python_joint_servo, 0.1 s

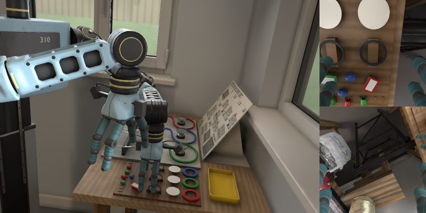R joints 81 17 -67 75 -104 107 144, 535 -69 244, 0 0 -100, 0 100 0, 112, tips 19 -66 131, 19 66 131, -19 66 131, -19 -66 131. L joints 49 31 -62 91 -124 94 -12, 484 140 47, 0 0 -100, 47 -88 0, 100, tips 19 57 131, 19 -58 132, -19 -58 131, -19 58 132. Torso joints 755. Base. Camera 868 -474 522, -49 81 -31, 83 54 9
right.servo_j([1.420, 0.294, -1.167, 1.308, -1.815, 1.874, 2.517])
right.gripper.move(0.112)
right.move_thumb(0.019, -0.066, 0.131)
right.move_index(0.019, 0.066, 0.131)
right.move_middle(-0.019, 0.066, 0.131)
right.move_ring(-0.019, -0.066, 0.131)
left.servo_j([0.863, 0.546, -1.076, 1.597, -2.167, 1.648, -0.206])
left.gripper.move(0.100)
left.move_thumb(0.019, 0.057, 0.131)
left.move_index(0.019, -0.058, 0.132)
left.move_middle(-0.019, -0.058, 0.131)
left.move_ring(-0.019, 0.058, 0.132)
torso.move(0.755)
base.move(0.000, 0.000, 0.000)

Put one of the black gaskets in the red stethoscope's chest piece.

left.servo_j([0.858, 0.546, -1.079, 1.591, -2.171, 1.639, -0.209])
left.gripper.move(0.083)
left.move_thumb(0.019, 0.047, 0.131)
left.move_index(0.019, -0.049, 0.132)
left.move_middle(-0.019, -0.047, 0.131)
left.move_ring(-0.019, 0.047, 0.132)
